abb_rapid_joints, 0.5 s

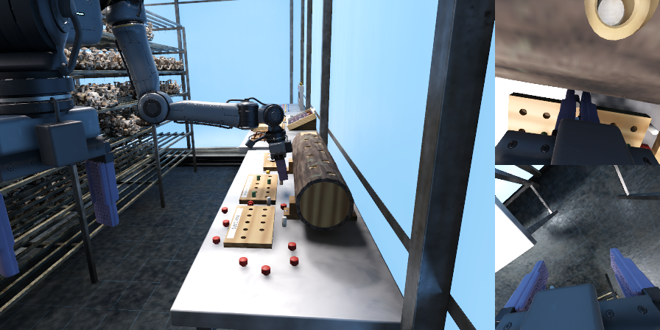R joints 90 41 -110 80 -71 3 130, 547 -304 232, 0 0 -100, 0 -100 0, 94. L joints 7 1 32 83 9 -79 -17, 440 480 45, 16 7 -98, 40 -92 0, 10. Torso joints 639. Base. Camera 860 -460 381, -49 83 -28, 86 50 -4
T_ROB_R: MoveAbsJ [89.8,40.7,-109.5,80.2,-70.6,3.2,130.0], vmax, fine, tool0;
T_ROB_R: g_MoveTo 94.0;
T_ROB_L: MoveAbsJ [6.8,0.7,31.8,82.9,8.6,-78.8,-17.1], vmax, fine, tool0;
T_ROB_L: g_MoveTo 10.3;
Set_torso [639.3];
Set_base [0.0,0.0,0.0];

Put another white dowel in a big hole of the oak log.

T_ROB_L: MoveAbsJ [6.2,4.5,18.6,96.4,16.9,-92.1,-5.9], vmax, fine, tool0;
T_ROB_L: g_MoveTo 0.0;
